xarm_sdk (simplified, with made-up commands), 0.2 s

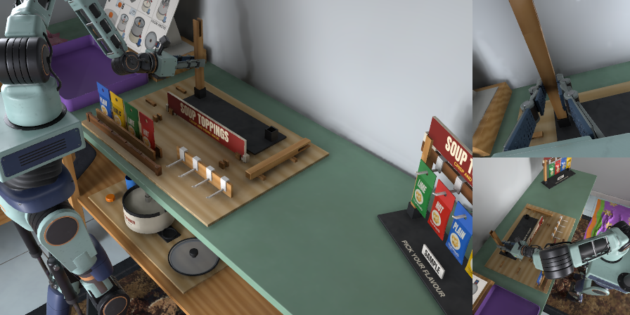R 650 162 156, 95 2 -30, 2 -100 -1, 21. Base. Camera -392 -1250 1050, 53 61 -59, 76 -65 0
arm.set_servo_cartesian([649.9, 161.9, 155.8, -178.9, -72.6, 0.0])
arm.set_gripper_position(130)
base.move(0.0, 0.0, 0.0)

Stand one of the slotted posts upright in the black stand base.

arm.set_servo_cartesian([649.9, 161.9, 142.8, -178.3, -72.6, -0.6])
arm.set_gripper_position(74)
base.move(-0.1, 0.3, 0.0)
